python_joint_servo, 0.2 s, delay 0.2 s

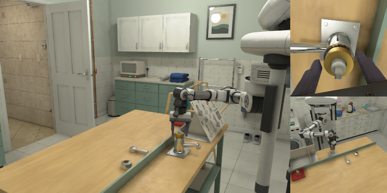R joints 44 81 -87 128 -95 98 132, 592 132 932, -1 0 -100, 74 67 0, 63. Torso joints 681. Base. Camera -261 1020 1407, 78 -59 -21, -61 -80 0
arm.servo_j([0.763, 1.417, -1.513, 2.241, -1.651, 1.709, 2.308])
arm.gripper.move(0.063)
torso.move(0.681)
base.move(0.000, 0.000, 0.000)

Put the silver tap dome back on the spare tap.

arm.servo_j([0.758, 1.502, -1.468, 2.239, -1.556, 1.692, 2.319])
torso.move(0.685)
